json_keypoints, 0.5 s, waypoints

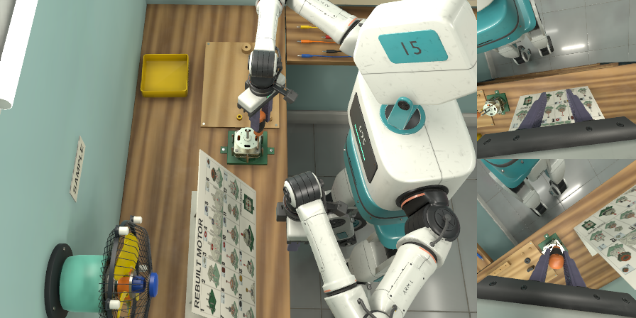R 357 -175 229, 0 0 -100, 80 60 0, 31. L 339 177 283, 0 0 -100, 16 99 0, 51. Base. Camera 526 628 1578, -6 -46 -89, -99 14 -1
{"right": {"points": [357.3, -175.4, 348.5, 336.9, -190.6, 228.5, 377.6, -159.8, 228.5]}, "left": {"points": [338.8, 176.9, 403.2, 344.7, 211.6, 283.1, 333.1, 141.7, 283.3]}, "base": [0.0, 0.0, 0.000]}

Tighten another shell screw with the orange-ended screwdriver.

{"right": {"points": [355.3, -179.8, 343.9, 357.3, -200.7, 224.0, 353.3, -159.0, 223.9]}, "left": {"points": [338.9, 176.8, 403.1, 344.7, 211.5, 283.1, 333.1, 141.6, 283.2]}, "base": [-0.1, 0.0, 0.000]}
